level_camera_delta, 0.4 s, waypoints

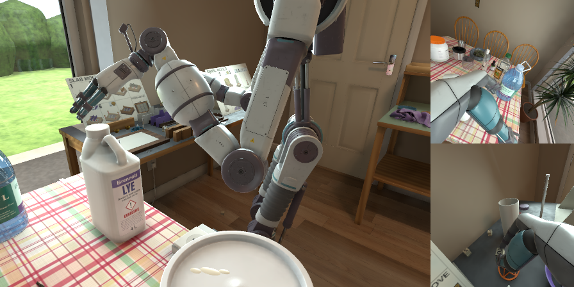R -300 440 1743, -58 78 25, 38 -1 92, 6, tips 21 38 153, 24 75 155, 9 54 80. L -367 224 842, -69 66 28, 22 -18 96, 119, tips 21 14 152, 30 -130 154, 6 -130 154. Base. Camera 1304, 0 40 92, 100 -1 0

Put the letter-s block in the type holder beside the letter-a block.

R579459460500471502494t501508498i501493498m500500499 L500500500500500500500t500500500i500500500m500500500 B500500500
